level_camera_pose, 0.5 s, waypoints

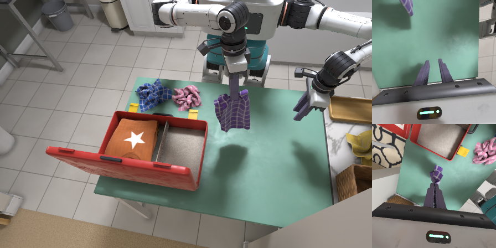R 99 628 470, 7 98 -19, -9 20 98, 3. L 352 780 481, -13 99 2, 19 0 98, 30. Base. Camera 932, -8 86 50, 100 9 0
R525657368507598481491520598003 L588695370487599502519500598030 B500500500

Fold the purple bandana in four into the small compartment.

R524656367505598481506518598000
